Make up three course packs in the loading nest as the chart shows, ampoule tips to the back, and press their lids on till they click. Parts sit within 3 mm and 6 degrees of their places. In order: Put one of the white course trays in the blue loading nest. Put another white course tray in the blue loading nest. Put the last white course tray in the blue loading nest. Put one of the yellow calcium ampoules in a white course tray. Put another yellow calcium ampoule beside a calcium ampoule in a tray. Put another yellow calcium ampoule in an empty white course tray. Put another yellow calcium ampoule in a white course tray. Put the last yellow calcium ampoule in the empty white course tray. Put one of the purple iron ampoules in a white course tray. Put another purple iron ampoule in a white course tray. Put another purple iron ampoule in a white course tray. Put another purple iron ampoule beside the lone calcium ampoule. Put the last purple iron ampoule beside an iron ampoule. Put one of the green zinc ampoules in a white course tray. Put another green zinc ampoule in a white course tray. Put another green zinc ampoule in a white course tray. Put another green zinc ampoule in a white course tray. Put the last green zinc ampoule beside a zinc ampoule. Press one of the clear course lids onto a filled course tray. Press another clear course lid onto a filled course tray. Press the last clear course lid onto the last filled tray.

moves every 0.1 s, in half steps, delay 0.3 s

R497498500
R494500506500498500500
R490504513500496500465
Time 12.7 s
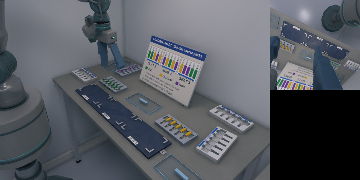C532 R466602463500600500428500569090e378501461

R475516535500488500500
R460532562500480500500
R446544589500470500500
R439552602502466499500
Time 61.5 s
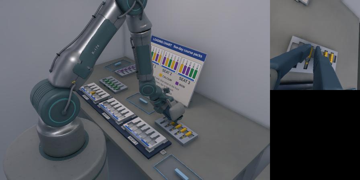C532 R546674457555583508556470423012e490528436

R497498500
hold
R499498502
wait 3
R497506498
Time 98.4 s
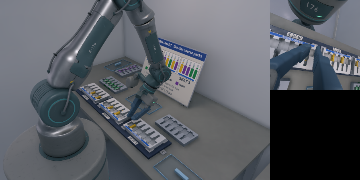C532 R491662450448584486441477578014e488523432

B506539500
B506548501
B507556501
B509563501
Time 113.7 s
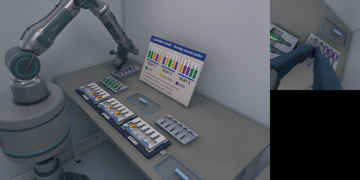C532 R469667588477583551559470575010e437538519

R477502362494444502500
R477502362494446501500
R478500360494446501500
R476498359494444500500
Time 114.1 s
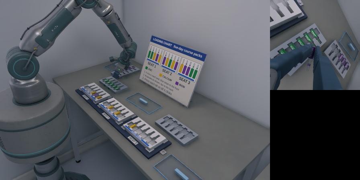C532 R464667557457584535522472594010e443535506

R479500361494444500500
R478500361494444499500
R478500363494444500500
R479500372494448500500
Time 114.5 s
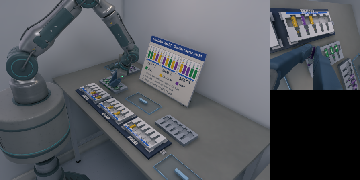C532 R460667529448584515485474595010e444533498

R483502389496456500500
R488502424497468498500
R493502457498482499500
R495502484497492500500
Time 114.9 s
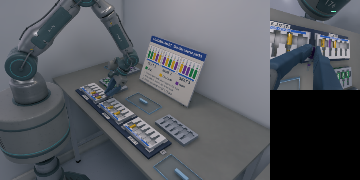C532 R457667506446584496455476586010e444531493

R496500495
R498498499
hold
R497500500
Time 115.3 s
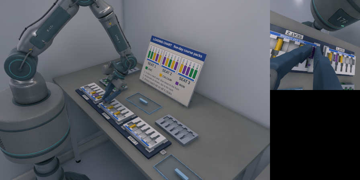C532 R455668495448584487443476579010e444530490

R496510502501498498500
R495522503
R496528502
R497528500
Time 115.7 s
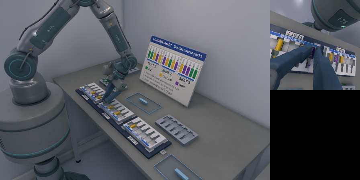C532 R455669495448584487442477578010e445530490

R498520499
R496510499500500497510
R497502500500500497503
R496498502
